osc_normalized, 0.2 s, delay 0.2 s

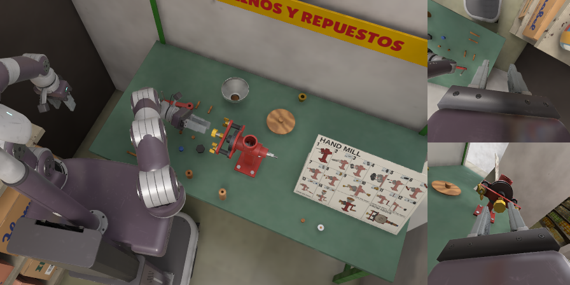R 409 -235 167, -24 -97 -5, -74 14 66, 40. L 315 216 383, -1 0 -100, 0 100 0, 42. Base. Camera -230 -439 1515, 39 11 -91, 18 -98 -4

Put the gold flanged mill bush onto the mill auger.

[-0.044, -0.195, 0.189, 0.213, -0.064, -0.201, 0.16, 0.001, -0.004, 0.000, 0.000, 0.000, 0.000, 0.10, 0.000, 0.000, 0.000]
